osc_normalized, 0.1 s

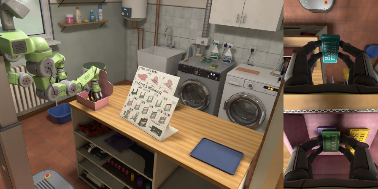R 558 -60 888, 0 0 -100, -2 100 0, 40, tips 18 -27 147, 18 29 146, -18 28 146, -18 -28 146. L 428 198 960, 0 0 -100, 0 100 0, 40, tips 18 27 147, 18 -29 146, -18 -29 146, -18 27 146. Base. Camera -492 -1377 1739, 71 56 -43, 64 -77 4

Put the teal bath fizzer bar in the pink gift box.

[0.000, 0.002, -0.001, 0.000, 0.000, 0.000, 0.34, 0.000, -0.021, 0.006, 0.000, 0.032, 0.006, 0.000, 0.026, 0.006, 0.000, -0.027, 0.006, 0.000, 0.000, 0.000, 0.000, 0.000, 0.000, 0.60, 0.000, 0.000, 0.000, 0.000, 0.000, 0.000, 0.000, 0.000, 0.000, 0.000, 0.000, 0.000, 0.000, 0.000, 0.000]
